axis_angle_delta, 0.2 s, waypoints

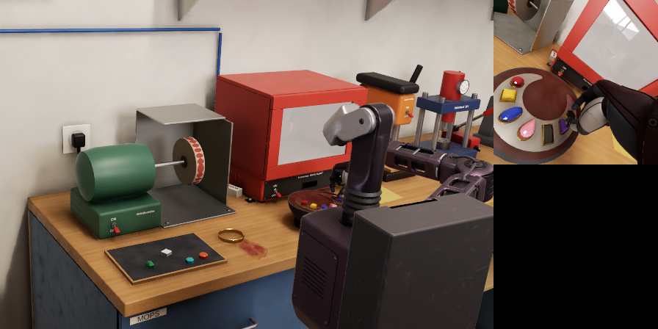R 549 -369 101, 15 7 -99, 99 0 15, 7, tips 12 26 104, 13 56 106, 5 36 62, -8 33 55, -18 32 50. Base. Camera -725 710 733, 81 -49 -33, -49 -87 8

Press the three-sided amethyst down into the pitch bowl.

position: 0.1 -0.1 -1.8; rotation: 0.07 0.99 -0.11 0.6; gripper: 1.2; thumb: 0.0 -0.4 0.1; index: -0.1 0.0 0.0; middle: 0.0 0.0 0.0; ring: 0.0 0.0 0.0; little: 0.0 0.0 0.0
base: 0.0 0.0 0.0
